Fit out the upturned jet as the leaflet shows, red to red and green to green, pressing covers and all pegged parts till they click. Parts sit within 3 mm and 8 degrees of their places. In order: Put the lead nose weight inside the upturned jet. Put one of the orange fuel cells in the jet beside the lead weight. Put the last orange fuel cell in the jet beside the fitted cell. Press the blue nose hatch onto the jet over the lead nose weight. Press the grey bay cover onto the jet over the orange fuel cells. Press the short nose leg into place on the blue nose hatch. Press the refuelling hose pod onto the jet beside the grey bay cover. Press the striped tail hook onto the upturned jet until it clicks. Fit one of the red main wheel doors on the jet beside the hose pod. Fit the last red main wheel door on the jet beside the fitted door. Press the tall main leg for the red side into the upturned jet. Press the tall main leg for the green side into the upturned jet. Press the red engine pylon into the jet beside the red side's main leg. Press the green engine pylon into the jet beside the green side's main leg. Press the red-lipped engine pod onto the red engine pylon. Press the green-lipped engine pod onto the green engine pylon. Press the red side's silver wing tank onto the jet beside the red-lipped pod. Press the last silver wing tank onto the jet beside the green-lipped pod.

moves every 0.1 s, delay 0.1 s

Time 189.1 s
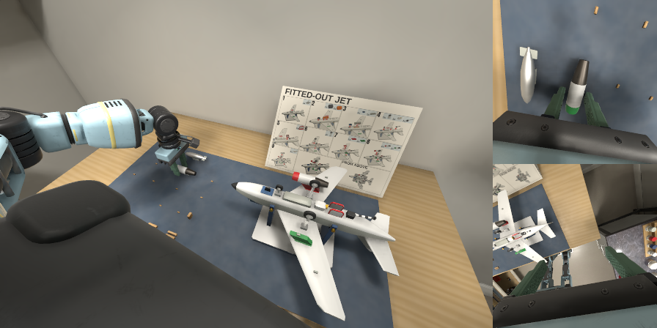C547 R606541263501600500587500451110e629522199 L441637370500600500462500407037e389558317 E529546

L500500500500500500500
hold
hold
hold
L500497500
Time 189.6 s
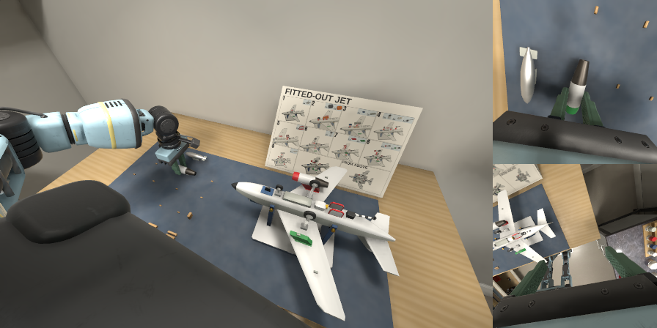C547 R606541263501600500587500451110e629522199 L441637369499600501462500407025e389558317 E529546

L500494500
L500490500
L502486499
L507477495
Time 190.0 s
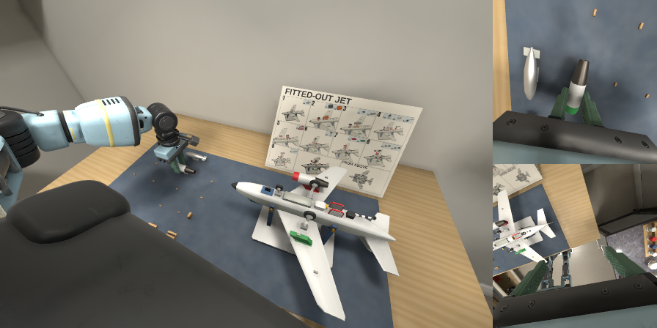C547 R606541263501600500587500451110e629522199 L441634369499600501462500407025e389557317 E529546

L514469488
L525465478
L535464470
L541466466499500500500e509491508
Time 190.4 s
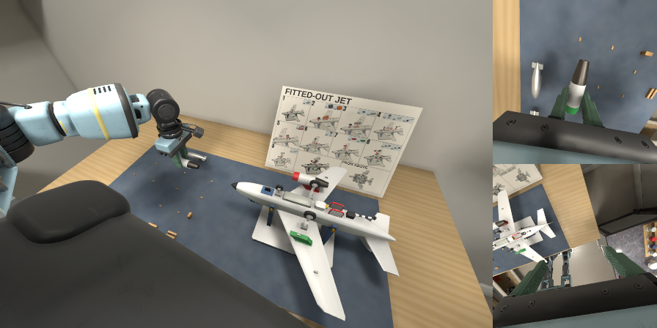C547 R606541263501600500587500451110e629522199 L449620362499600501462501407025e388555316 E529546

L544470464e514490512
L545473462
L546475461
L547476462
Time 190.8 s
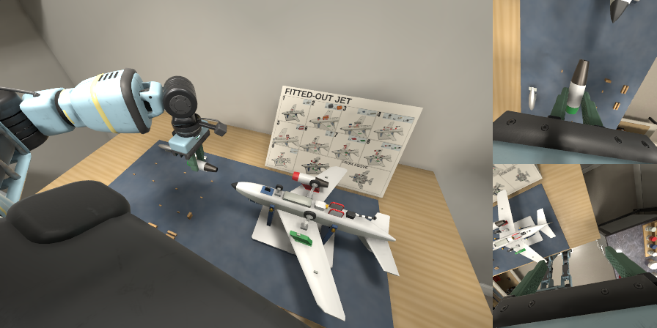C547 R606541263501600500587500451110e629522199 L468606346499600501463501407025e393551321 E529546

L547478461
L548480460e542492520
L548482460e547490519
L548484460e553491516
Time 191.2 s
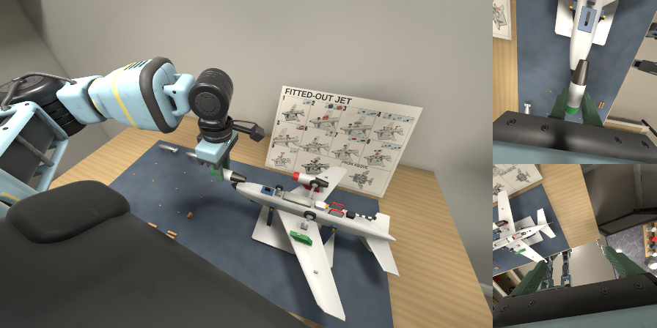C547 R606540263501600500587500451110e629522199 L489597328500600501463501407025e410549329 E529546

L548486460e556492513
L548488460e560492508
L547492460e560494504
L544496464e556494499
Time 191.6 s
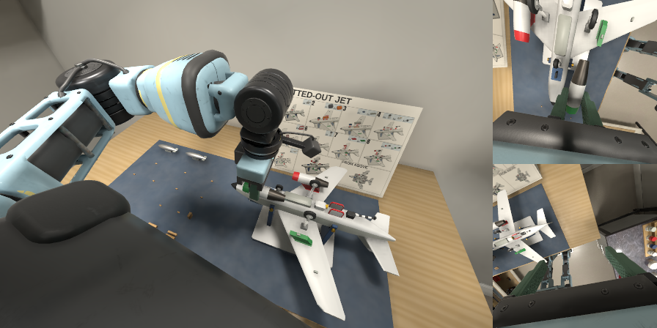C547 R606541263501600500587500451110e629522199 L510591310500600501463500407025e435545335 E529546

L538503469
L529508476
L520515483
L511521491
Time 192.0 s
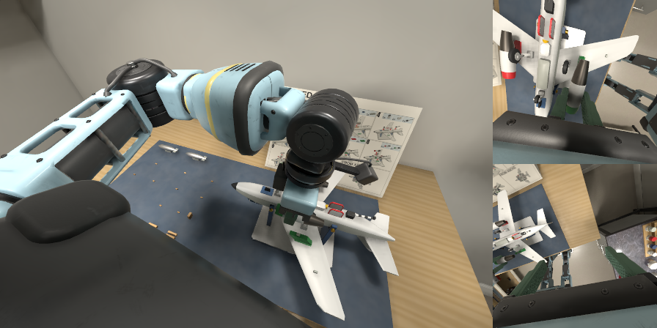C547 R606541264501600500587500451110e629522199 L525593297500600500463500407025e456544334 E529546

L503524497
L500520500
L500514501
L500507500
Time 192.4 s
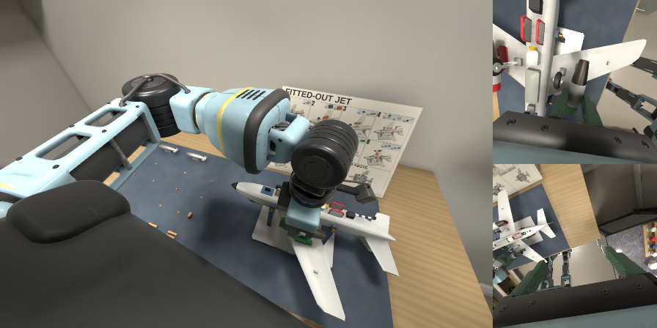C547 R606541264501600500587500451110e629522199 L527602295500600500463500407025e460550333 E529546

hold
hold
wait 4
L500501500
L500502500501499501500
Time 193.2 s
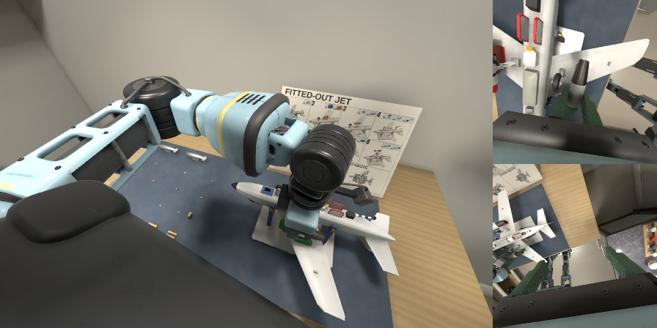C547 R606541264501600500587500451110e629522199 L527604295500600500463500407025e460551333 E529546

L500503500
L500504500
L500504500
L500503500
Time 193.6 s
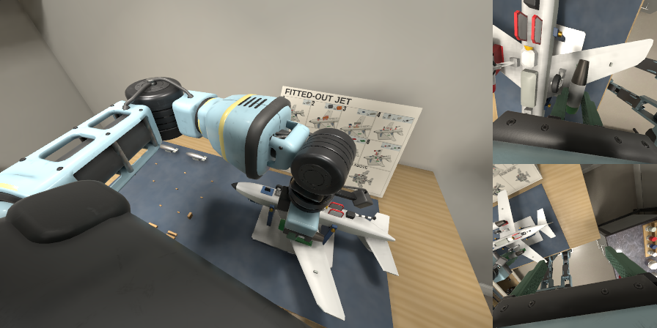C547 R606541264501600500587500451110e629522199 L527605295499600501463501407025e460551333 E529546

L500503500
L500504500
hold
hold
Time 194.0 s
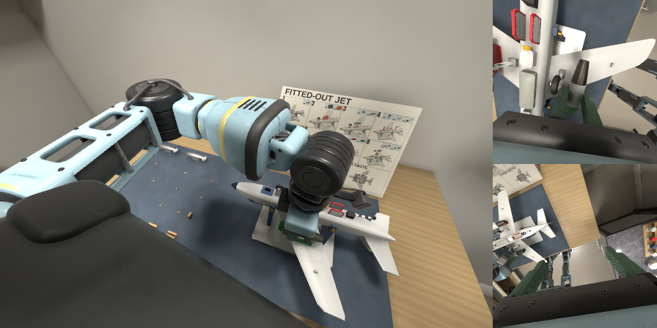C547 R606541264501600501587500451110e629522199 L527606295500600501463501407025e460552333 E529546

hold
L500505500
L500507500
L500510500
L500511500
L500511500
